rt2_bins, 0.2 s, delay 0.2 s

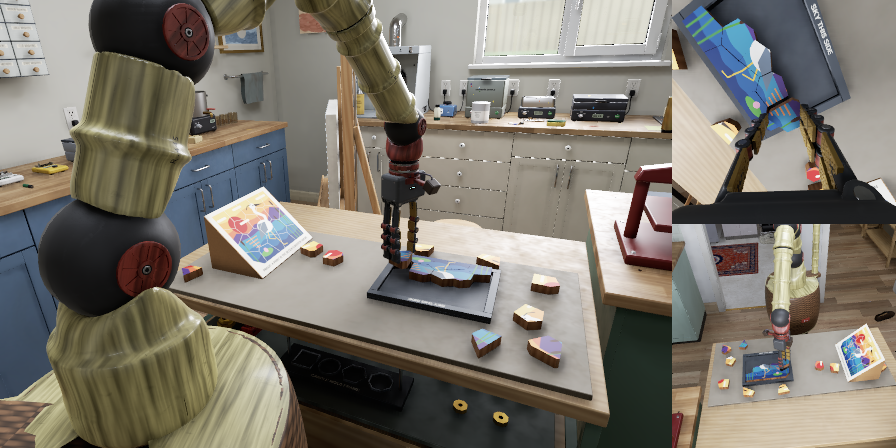R 562 -316 935, 0 0 -100, -71 70 0, 51. Base. Camera -326 -277 1359, 92 11 -38, 11 -99 -3

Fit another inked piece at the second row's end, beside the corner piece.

0 129 127 124 128 128 128 175 128 128 128
